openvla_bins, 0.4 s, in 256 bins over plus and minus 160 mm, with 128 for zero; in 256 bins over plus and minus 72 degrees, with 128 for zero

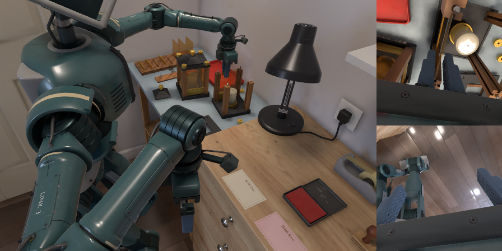R -9 160 605, 0 75 66, 13 66 -74, 110. L 163 -227 1251, 2 74 67, 29 64 -71, 13. Base. Camera 1597, 0 -75 -67

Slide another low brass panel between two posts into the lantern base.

128 128 128 128 128 128 255 128 120 121 128 128 128 30 128 128 128
